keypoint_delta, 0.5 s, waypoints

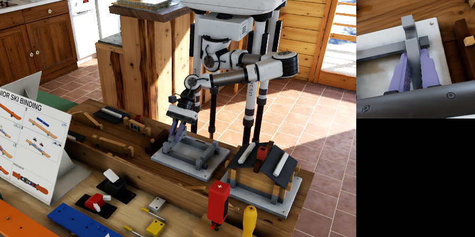R -18 696 1005, -34 76 -55, -85 0 52, 15. Base. Camera 750, 0 52 86, 100 0 0

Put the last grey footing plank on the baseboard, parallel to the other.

R500512500487500508512500493 B500500500
